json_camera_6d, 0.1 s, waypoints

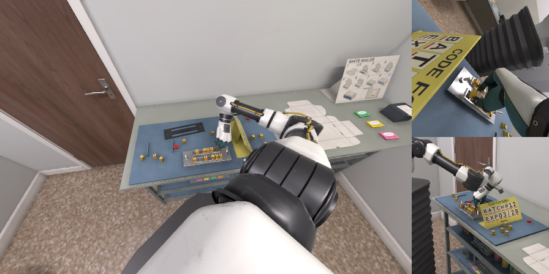R 73 44 736, -34 61 72, 16 79 -59, 5, tips 15 32 125, 16 58 126, 6 45 63, -10 42 56, -22 42 51. Base. Head -46 53. Camera 1548, 0 -60 -80
{"arm": {"position": [0.073, 0.044, 0.736], "rotation": [0.926, 0.086, 0.367, 0.161, 0.791, -0.591], "gripper": 0.005, "thumb": [0.015, 0.032, 0.125], "index": [0.016, 0.058, 0.126], "middle": [0.006, 0.045, 0.063], "ring": [-0.010, 0.042, 0.056], "little": [-0.022, 0.042, 0.051]}, "base": [0.000, 0.000, 0.000], "head": [-0.800, 0.921]}

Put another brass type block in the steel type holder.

{"arm": {"position": [0.072, 0.045, 0.735], "rotation": [0.928, 0.093, 0.362, 0.151, 0.792, -0.592], "gripper": 0.000, "thumb": [0.016, 0.046, 0.120], "index": [0.018, 0.044, 0.121], "middle": [0.006, 0.045, 0.062], "ring": [-0.010, 0.042, 0.056], "little": [-0.021, 0.042, 0.051]}, "base": [0.001, 0.000, 0.000], "head": [-0.797, 0.920]}
